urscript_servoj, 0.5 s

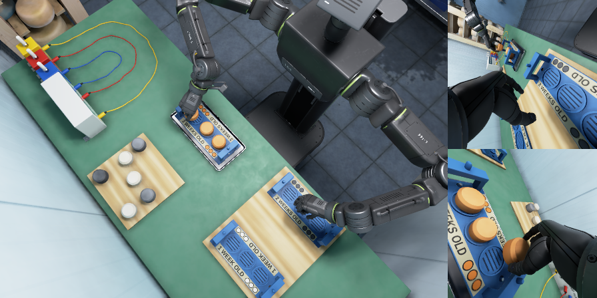R joints 116 56 -123 129 54 -58 58, 483 -189 113, 9 -19 -98, 92 40 1, 32, tips 13 8 105, 12 68 105, 6 37 54, -8 36 48, -18 34 44. L joints 113 93 -115 116 118 -56 -84, 427 335 122, 41 1 -91, -2 100 0, 30, tips 13 -10 104, 13 -68 105, 6 -36 62, -9 -34 56, -18 -33 50. Torso joints 665. Base. Camera 678 204 1123, -19 -20 -96, -75 66 1
servoj([2.0229, 0.9810, -2.1545, 2.2469, 0.9362, -1.0041, 1.0160]) # right
rq_move(153) # right
set_thumb([0.013, 0.008, 0.105]) # right
set_index([0.012, 0.068, 0.105]) # right
set_middle([0.006, 0.037, 0.054]) # right
set_ring([-0.008, 0.036, 0.048]) # right
set_little([-0.018, 0.034, 0.044]) # right
servoj([1.9760, 1.6233, -2.0141, 2.0228, 2.0570, -0.9711, -1.4635]) # left
rq_move(161) # left
set_thumb([0.013, -0.010, 0.104]) # left
set_index([0.013, -0.068, 0.105]) # left
set_middle([0.006, -0.036, 0.062]) # left
set_ring([-0.009, -0.034, 0.056]) # left
set_little([-0.018, -0.033, 0.050]) # left
set_torso([0.665])
set_base([0.000, 0.000, 0.0000])

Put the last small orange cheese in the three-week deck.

servoj([1.8903, 0.9908, -2.1827, 2.2735, 0.7495, -0.9995, 1.1216]) # right
rq_move(200) # right
set_thumb([0.013, 0.015, 0.104]) # right
set_index([0.013, 0.062, 0.105]) # right
set_middle([0.006, 0.037, 0.055]) # right
set_ring([-0.008, 0.035, 0.049]) # right
set_little([-0.018, 0.034, 0.045]) # right
servoj([1.9765, 1.6238, -2.0135, 2.0237, 2.0556, -0.9714, -1.4621]) # left
rq_move(160) # left
set_index([0.013, -0.069, 0.105]) # left
set_base([0.000, 0.000, -0.0005])
